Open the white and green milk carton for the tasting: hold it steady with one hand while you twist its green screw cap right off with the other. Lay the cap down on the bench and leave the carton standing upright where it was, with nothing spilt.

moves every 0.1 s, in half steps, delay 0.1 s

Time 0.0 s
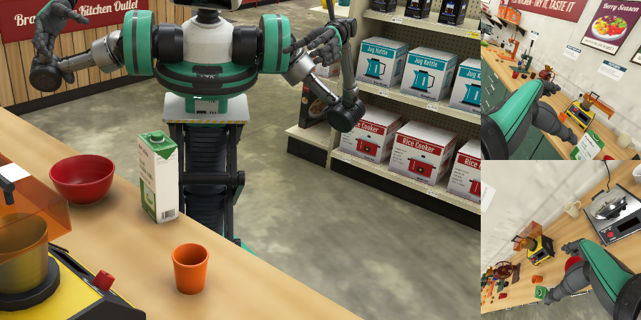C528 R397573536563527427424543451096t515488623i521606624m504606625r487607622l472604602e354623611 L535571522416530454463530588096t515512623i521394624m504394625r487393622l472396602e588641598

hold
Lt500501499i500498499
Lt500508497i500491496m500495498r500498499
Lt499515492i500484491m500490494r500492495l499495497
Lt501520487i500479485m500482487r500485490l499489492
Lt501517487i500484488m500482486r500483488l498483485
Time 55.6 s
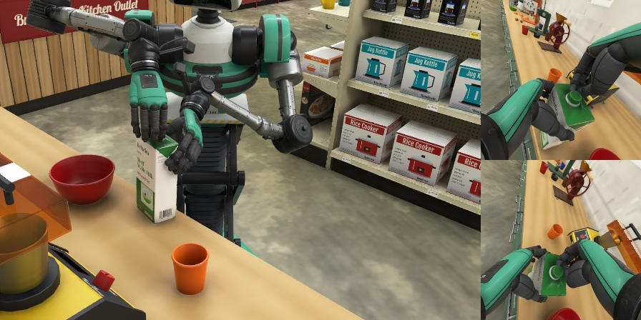C528 R458614487499600499535499406000t502555614i519555623m505558624r487558621l473560609e381566560 L458625490431549446438499579082t511505624i522408625m505407625r488406622l472413609e543647566

Rt515511495i500487495r500496500l500497500
Rt510506498i499492497m500487495r500497500l500497500
Rt507502501i500497500m500488496r500502500l500502500 Lt501451498r500507500
R498500501t507498503i500500501m500489496r500498500l499500500
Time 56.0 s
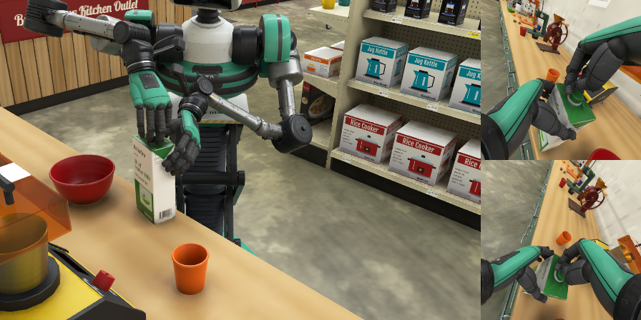C528 R458614487500600500549500413000t510559613i520547620m504561626r487554622l472556609e379569560 L457625489431549447439501579082t515505625i522408625m505407625r488407621l472413609e542646565

R498494500t506495504i500500501m500490496r500497500l500497500
R498486501t506492505i500501501m500490496
R498476501t506490506i500502501m500491497 Lt500451497
R498462501t505490506i500503501m500492497r501498499
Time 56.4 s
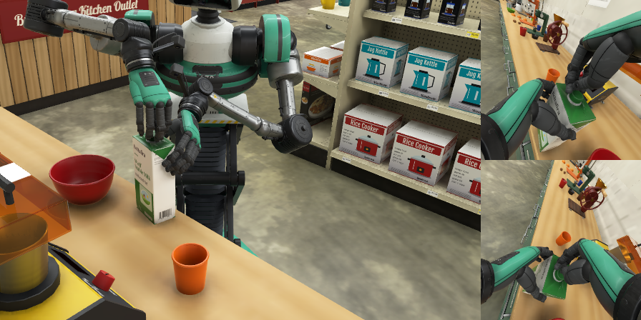C528 R458612488500600500549500413000t510556616i521549622m504561627r487553622l472554609e379568561 L457625489431549447439501579082t515505625i522408625m505407625r488407621l472413609e542646565

R493446504t504485506i500509503m500497498r500504500l499505501
R485430509500498500500t504475506i501518503m500509499r500515501l497514501 Lt499451497
R474420514t504468506i501519503m500512499r500520501l499519500
R467422519t503475503i500519501m500514499r501513500l501513500e488480524
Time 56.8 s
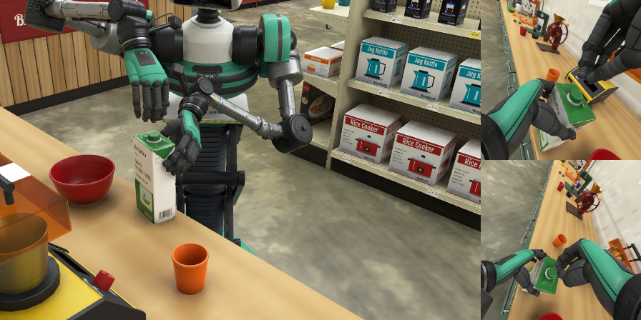C528 R456600489500600500550500413009t514538623i521560625m504563626r487561622l470563610e379566562 L457625489431549447439501579082t515504625i522408625m505407625r488407621l472413609e542646565

R476450513r500510499l501509499
Rm500504500l501506499 Lt498451497
Rl501504499
R502500499r500501500
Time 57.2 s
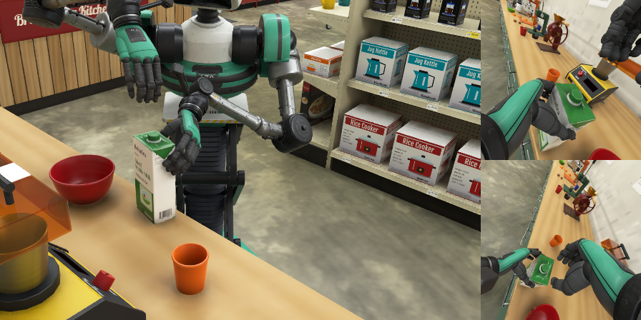C528 R452591492500600500550500413039t515520624i521574625m504574625r487574622l472575609e377563565 L457625489431549447439501579082t514504625i521408625m505407625r488407621l472413609e542646566

hold
Rt500497501i499504501m500496498r500499500
Rt500487502i498515502m501483487r500488495l501494499 Lt497451497r501507501
Rt500477501i496524500m502471467r501473479l504476491
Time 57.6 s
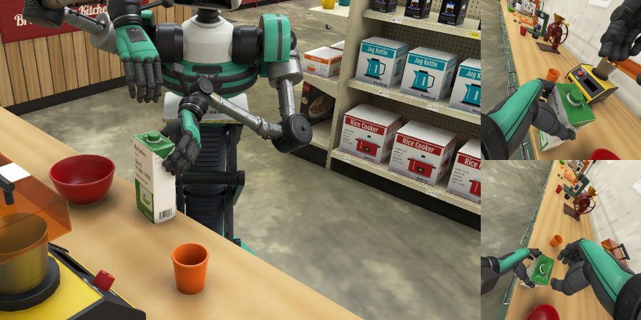C528 R452591492500600500550500413041t515519624i521576626m504573625r487575622l472577609e377563565 L457625489431549447439500579082t514504625i521408625m505407625r488407621l472413609e542646565

Rt500474498i495524497m502476459r503467455l507463470
Rt500482497i496516496m502489466r503480457l505471456
Ri498507498m501498486r501494473l502488466
Rm500499494l500500482
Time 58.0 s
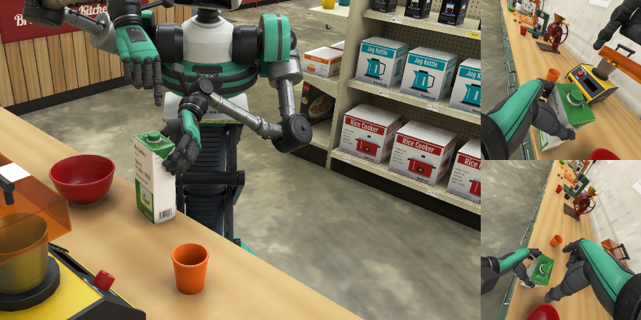C528 R452591491500600500550500413069t515490624i515605624m506544579r490540575l479537571e377563565 L457625489431549447439500579082t513504625i521408625m505407625r488406622l472413609e542646565

Rm500500497l500502495
Rt500499500r500500498l500501497
R500502498500502498500m500500498r500500498
R502502500503506495500r500500498
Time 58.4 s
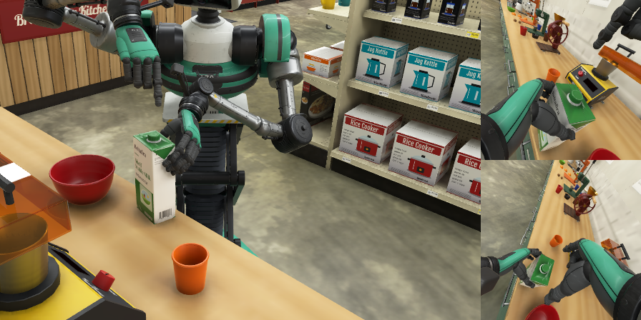C528 R452591491500600500550500413072t515488623i515605624m506544575r490540569l479539561e377563565 L457625489431549447439500579082t513504625i521408625m505407625r488406622l472413609e542646565

R505504503509510490500r500500498
R509504504512514484500r500500498
R511506505515518479500 Lt496451497r500506500
R513506507521524474500
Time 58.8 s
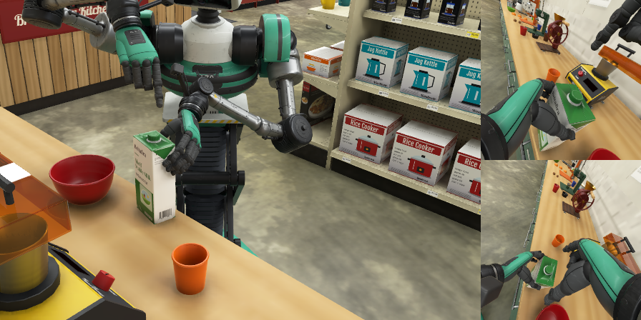C528 R454592492509599506543501410071t515488623i515605624m506543574r490540567l478539560e377564565 L457625489431549447439500579082t513504625i521408625m505407625r488406622l472413609e542646565

R516508510526530469500
R517506508529534466500e491522496
R518506509534538463500
R517504508539542460500
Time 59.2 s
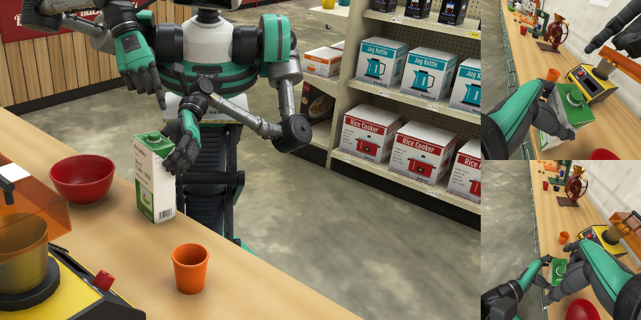C528 R458593495535592519523511403071t515488623i515605624m506543574r490540567l478539560e375567565 L457625489431549447439500579082t513504625i521408625m505407625r488406622l472413609e542646565

R517500508545546458500
R513500505550550455500e485526501
R512498503555554454500e484532500
R508496500560556455500e483532502
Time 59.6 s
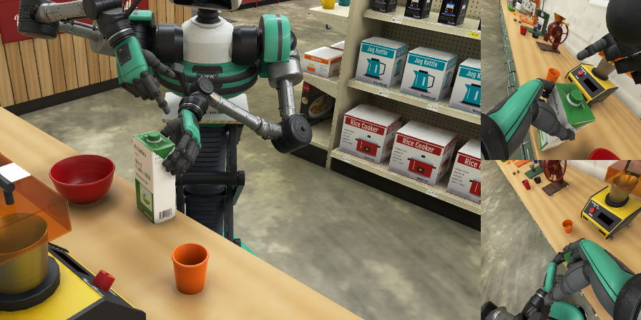C528 R462592497565571527500535406071t515488623i515605624m506543574r490540567l478539560e372572565 L457625489431549447439500579082t512504625i521408625m505407625r488406622l472413609e542646565

R504496499565556454500e485530503
R501496496569556455500
R495498495573556456500e484528508
R492498492576556459500 Le505498497
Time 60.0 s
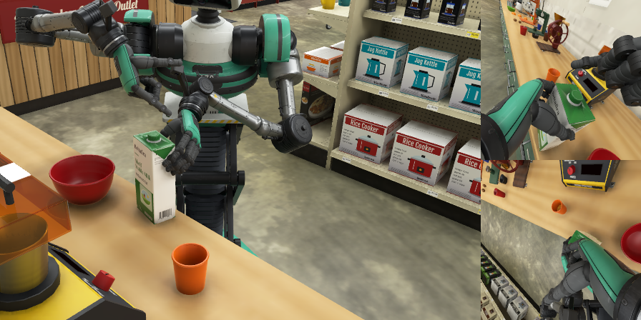C528 R464590497593533518486575436071t515488623i515605624m506543574r490540567l478539560e369578566 L457625489431549447439500579082t512504625i521408625m505407625r488406622l472413609e542646565

R488502491578556459500e484532508
R484502490579554462500e483532510
R479508493583552465500e483530512
R479508495583548465500e486524515
